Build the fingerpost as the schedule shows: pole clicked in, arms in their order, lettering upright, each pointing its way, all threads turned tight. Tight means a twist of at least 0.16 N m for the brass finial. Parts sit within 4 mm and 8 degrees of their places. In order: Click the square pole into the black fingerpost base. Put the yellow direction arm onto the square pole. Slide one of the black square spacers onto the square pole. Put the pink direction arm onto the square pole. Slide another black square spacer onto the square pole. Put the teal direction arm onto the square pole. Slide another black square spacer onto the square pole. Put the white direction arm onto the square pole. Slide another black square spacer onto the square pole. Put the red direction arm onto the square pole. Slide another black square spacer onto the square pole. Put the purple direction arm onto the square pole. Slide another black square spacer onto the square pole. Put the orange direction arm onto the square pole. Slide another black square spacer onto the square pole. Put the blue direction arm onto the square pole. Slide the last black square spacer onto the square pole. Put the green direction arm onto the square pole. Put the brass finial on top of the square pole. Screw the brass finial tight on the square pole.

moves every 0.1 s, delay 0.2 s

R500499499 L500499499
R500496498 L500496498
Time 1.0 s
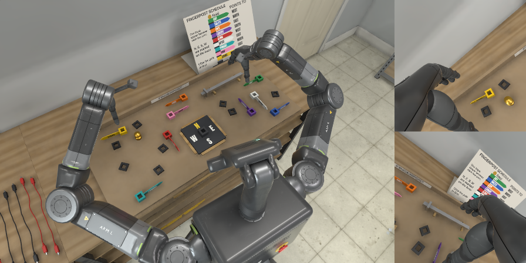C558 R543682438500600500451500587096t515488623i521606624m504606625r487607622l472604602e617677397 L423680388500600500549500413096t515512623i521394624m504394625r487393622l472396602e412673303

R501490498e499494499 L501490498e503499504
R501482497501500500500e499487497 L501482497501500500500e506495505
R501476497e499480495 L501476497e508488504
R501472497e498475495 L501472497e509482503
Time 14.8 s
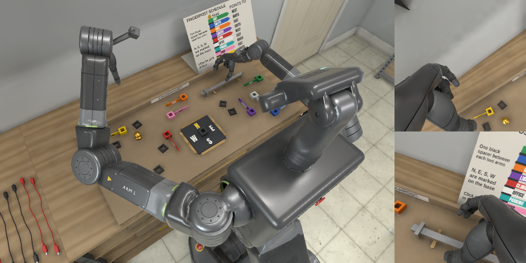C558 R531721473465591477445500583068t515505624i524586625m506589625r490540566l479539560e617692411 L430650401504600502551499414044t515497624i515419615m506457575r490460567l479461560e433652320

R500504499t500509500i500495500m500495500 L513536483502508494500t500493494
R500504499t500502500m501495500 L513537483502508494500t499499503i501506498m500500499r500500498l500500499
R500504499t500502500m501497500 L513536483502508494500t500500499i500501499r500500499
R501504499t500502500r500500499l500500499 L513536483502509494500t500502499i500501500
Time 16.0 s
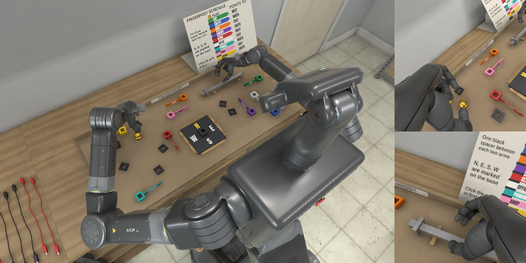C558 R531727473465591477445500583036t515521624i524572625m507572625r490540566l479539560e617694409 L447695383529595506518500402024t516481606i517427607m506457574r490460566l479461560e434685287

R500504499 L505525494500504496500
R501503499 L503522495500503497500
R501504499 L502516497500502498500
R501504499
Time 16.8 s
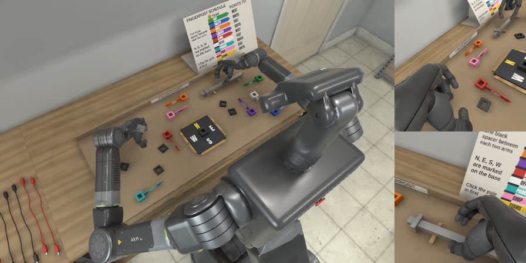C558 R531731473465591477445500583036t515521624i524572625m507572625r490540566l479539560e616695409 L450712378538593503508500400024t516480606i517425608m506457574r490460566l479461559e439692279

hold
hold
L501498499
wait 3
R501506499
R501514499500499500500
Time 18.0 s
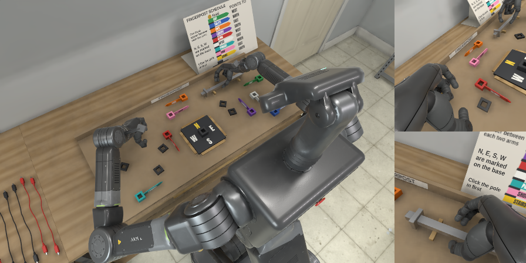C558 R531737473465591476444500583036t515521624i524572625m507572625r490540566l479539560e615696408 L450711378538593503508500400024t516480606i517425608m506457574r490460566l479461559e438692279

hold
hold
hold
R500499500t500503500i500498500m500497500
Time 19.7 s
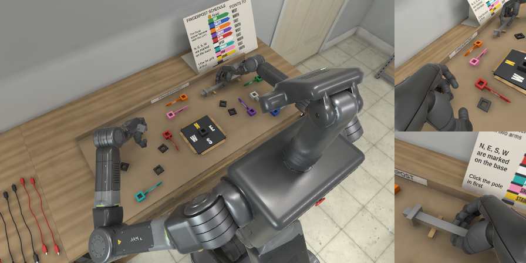C558 R531739473465591476444500583014t515531625i524560626m506561626r490540566l479539560e615697407 L450711378538593503508500400024t516480606i517425608m506457574r490460566l479461559e438692279

R500487498t502523492i498490497m499488495l501500497
R499475497501497499500i499491497r500500497
R496471490505487495500r500500497l501501497
R492473482508477491500i499491496
R490478475511470489500r500500497
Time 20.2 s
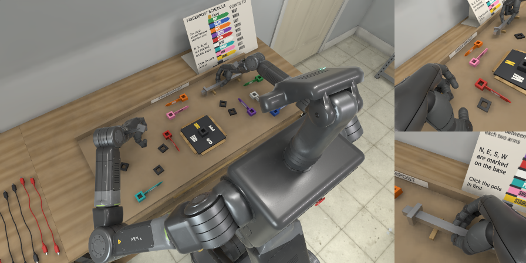C558 R531735473466591476443500582011t515534624i523560625m506559626r490540563l479539557e616696408 L450711379538593503508500400024t516480606i517425608m506457574r490460566l479461559e438692279

R490480473513467490500i498491497r500500497l500500498
R490483472514467492500
R491483472515467493500m499488494r500501497l500500498
R491483471515467495500
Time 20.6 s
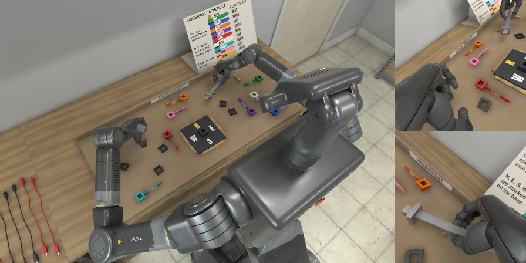C558 R528727464487597481416500555011t515534624i524559625m506559626r491540560l479540554e614691412 L450712379538593503508500400024t516480606i517425608m506457574r490460566l479461559e438692279

R492483471516466496500
R492484471516466499500r499501499l500501499
R493484471516467501500
R494484472516467503500
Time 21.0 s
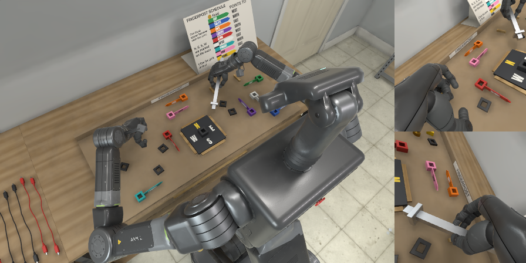C558 R525721453500600500401500511011t515534624i523560625m506559626r491541557l479540552e613688414 L450711378538593503508500400024t516480606i517425608m506457574r490460566l479461559e438692279

R494484472516467504500r500502499l500501499
R494484472515467506500
R495484472514467508500
R496485473512467510500
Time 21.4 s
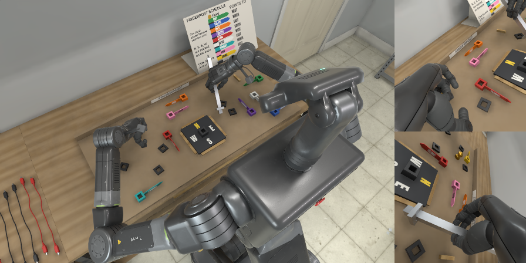C558 R521715443492597522407500464011t515534624i523560625m506559626r490542556l478541551e615687415 L450711378538593503508500400024t516480606i517425608m506457574r490460566l479461559e438692279

R496485474511467512500
R496485475510467513500
R496486475509467514500
R495486476508467515500
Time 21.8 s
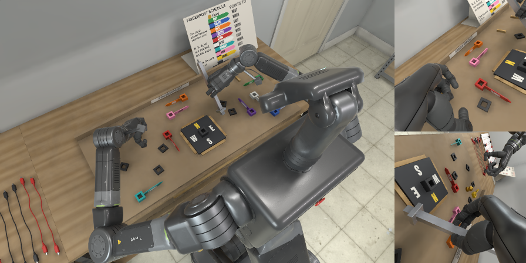C558 R518709432466589530433500426011t516534624i523560625m506559626r490543556l478542550e617687414 L450711378538593503508500400024t516480606i517425608m506457574r490460566l479461559e438692279

R495486476506467515500
R495485477504466516500
R495486478502466517500
R494490478500466517500
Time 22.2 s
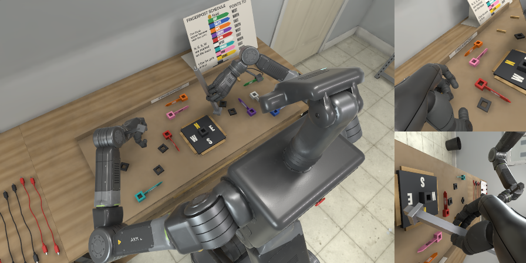C558 R515703422438576517474500404011t516534624i523560625m506559626r490543556l478542550e616689413 L450711378538593503508500400024t516480606i517425608m506457574r490460566l479461559e438692279

R493495478498467516500
R492502477496468515500
R492510478495470514500
R493515481495476511500
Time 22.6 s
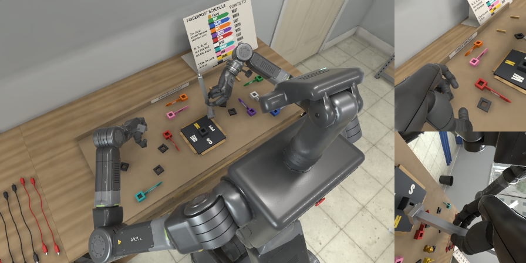C558 R512698412421559483521500402011t516534624i523560625m506559626r490543556l478542550e606692413 L450711378538593503508500400024t516480606i517425608m506457574r490460566l479461559e438692279

R495514485496482508500
R498509491498490504500
hold
R501499500500500500500
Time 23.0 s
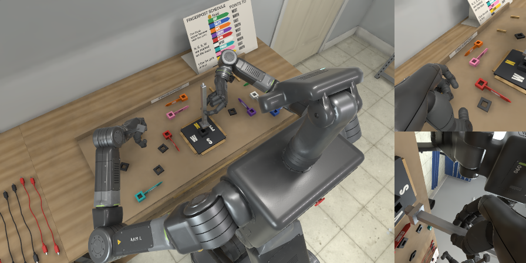C558 R508703403424544452553500415011t516534624i523560625m506559626r490543556l478542550e595695411 L450712378538593503508500400024t516480606i517425608m506457574r490460566l479461559e438692279

hold
Rt500521492 L501499499
hold
hold
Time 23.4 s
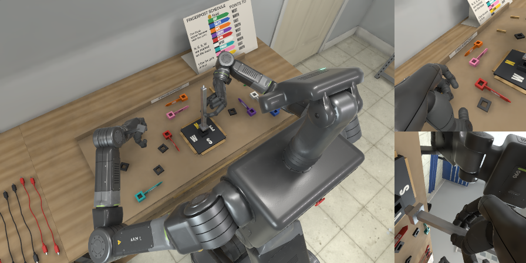C558 R508704402425542449556500417011t516534624i523560625m506559626r490543556l478542550e593696411 L450711378538593503508500400024t516480606i517425608m506457574r490460566l479461559e438692279

R501499500
R502500500
hold
hold
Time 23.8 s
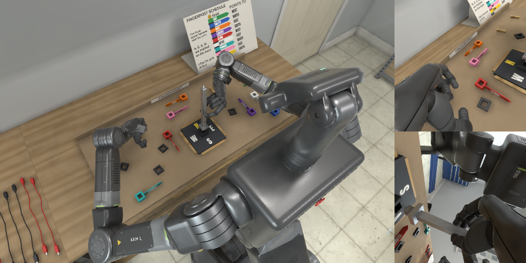C558 R508704402425542449556500417011t516534624i523560625m506559626r490543556l478542550e593696411 L450712378538593503508500400024t516480606i517425608m506457574r490460566l479461559e438692279

R501498500
hold
R501500500501499501500
R502504499502498502500
R502505499502497502500
R502505499502498502500
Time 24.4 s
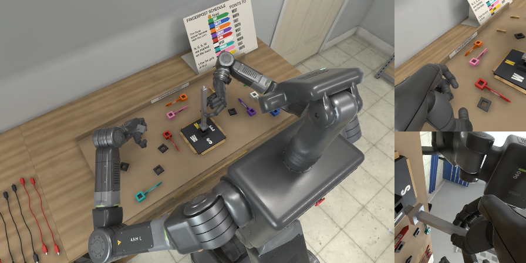C558 R508705403425542449557501418011t516534624i523560625m506559626r490543556l478542550e593696411 L450712378538593503508500400024t516480606i517425608m506457574r490460566l479461559e438692279

R501502500
R501500500501499501500
R501499500
hold
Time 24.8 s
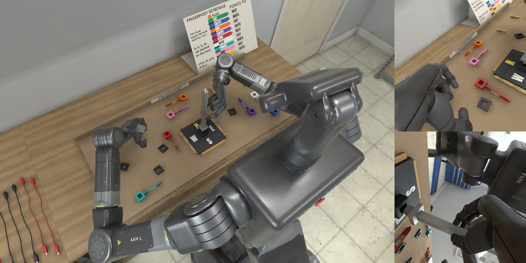C558 R509707402425542448559504419011t516534624i523560625m506559626r490543556l478542550e593696410 L450712378538593503508500400024t516480606i517425608m506457574r490460566l479461559e438692279

hold
R501499499500500499500
R501500499e502497502
R501502499
R502502500
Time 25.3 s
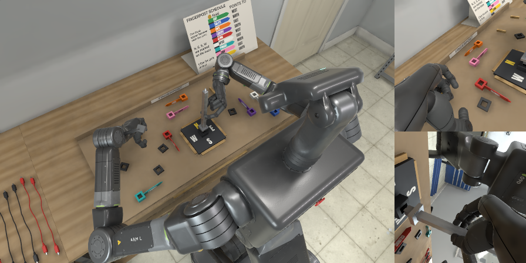C558 R509707402426542447559504420011t516534624i523560625m506559626r490543556l478542550e593696410 L450712378538593503508500400024t516480606i517425608m506457574r490460566l479461559e438692279

R502503500
R501504500t499520493
R501506499
R501505499
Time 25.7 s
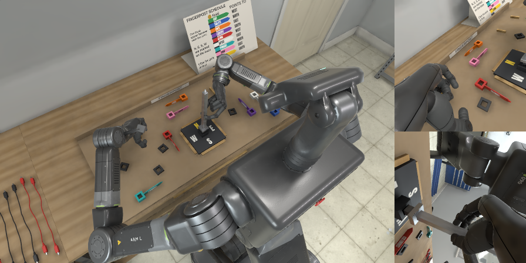C558 R509709402426542448559504420011t516534624i523560625m506559626r490543556l478542550e593695411 L450712378538593503508500400024t516480606i517425608m506457574r490460566l479461559e438692279

R501503499
hold
hold
hold
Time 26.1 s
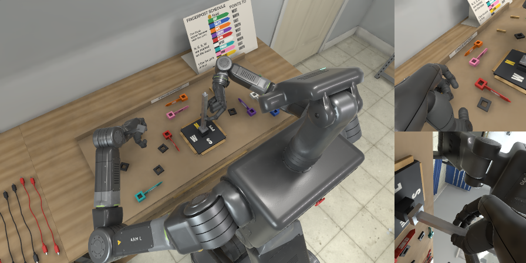C558 R509711402426542447559504420011t515534624i523560625m506559626r490543556l478542550e593696410 L450712378538593503508500400024t516480606i517425608m506457574r490460566l479461559e439692279

R501502500t501530487i498486494m499484492l500500501 L492504507500498501500
R501505500t502535483i497483493m499482490 L481511515500495503500
R501508500t503536483i497482493m500481490 L469518525499491505500
R501508500 L460523531499488506500
R501508499t504536482 L455526536499486506500
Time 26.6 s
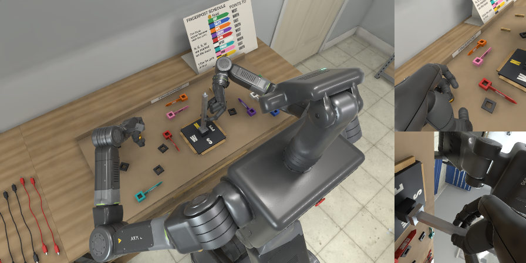C558 R509712402426542447559504420010t514534624i523559625m503558625r490543556l478542551e593696410 L446714381536593504511500401024t516480606i517425608m506457574r490460566l479461559e439692281

R502509499 L453529537499485507500
R502511499 L455531536499485507500
R501512500 L460534532498486507500
R500511499t508537482 L472533523498489506500
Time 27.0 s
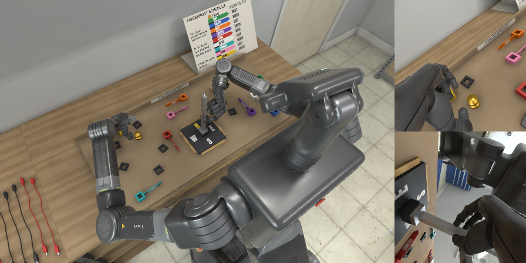C558 R509714402426541447559505420010t512534624i522559625m500558625r490543556l478542551e593697409 L428725395528596508529499404024t516480606i517425608m506457574r490460566l479461559e440693294

L484529513499492504500
R500504498 L493518505
R500499498 L497507501
R500495498
